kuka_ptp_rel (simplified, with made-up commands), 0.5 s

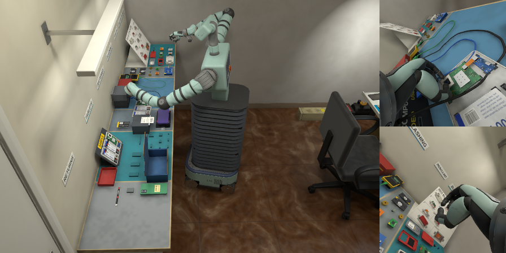R joints 67 131 -76 139 4 -22 110, 428 -401 271, 56 -5 -83, 82 16 55, 0, tips 15 30 90, 15 49 92, 6 37 63. L joints 58 25 -30 59 103 -91 -29, 575 93 13, -6 0 -100, -15 99 0, 7, tips 14 -25 91, 15 -51 92, 6 -37 62. Torso joints 243. Base. Camera -163 1898 1450, 14 -73 -66, -98 -19 0

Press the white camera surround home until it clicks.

R: GRIP(0.0)
L: PTP_REL {A1 -1.06, A2 0.49, A3 0.00, A4 2.35, A5 -1.85, A6 1.60, A7 -0.39}
L: GRIP(0.2)
L: SET_thumb({thumb_x 1.2, thumb_y -5.1, thumb_z -3.0})
L: SET_index({index_x 1.8, index_y 5.0, index_z -2.9})
L: SET_middle({middle_x 0.0, middle_y 0.0, middle_z -1.5})
